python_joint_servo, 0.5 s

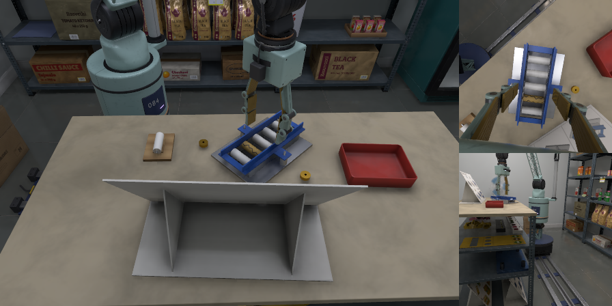R joints 12 29 108 0 43 -89, 727 -143 947, 1 0 -100, 98 -22 1, 98. Torso joints 18. Base. Camera 997 -743 1495, -38 59 -71, 84 55 1
arm.servo_j([0.202, 0.502, 1.876, -0.002, 0.757, -1.548])
arm.gripper.move(0.098)
torso.move(0.018)
base.move(0.000, 0.000, 0.000)

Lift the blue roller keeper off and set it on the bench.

arm.servo_j([0.201, 0.514, 1.877, -0.001, 0.753, -1.551])
